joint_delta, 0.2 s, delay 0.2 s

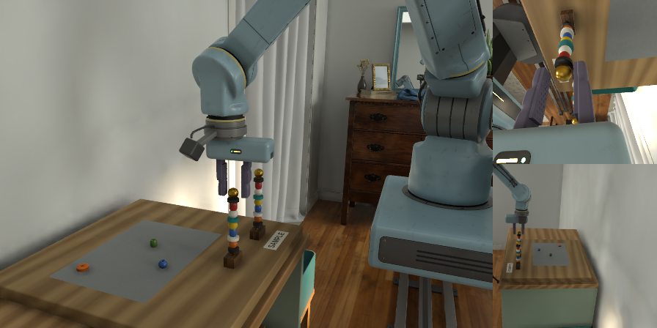R joints -74 42 -49 115 32 52 68, 415 284 923, -1 0 -100, 100 9 -1, 28. Torso joints 530. Base. Camera 135 881 1144, 36 -89 -26, -92 -38 1

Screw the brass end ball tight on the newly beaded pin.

R584446648496388429117500 B500500500
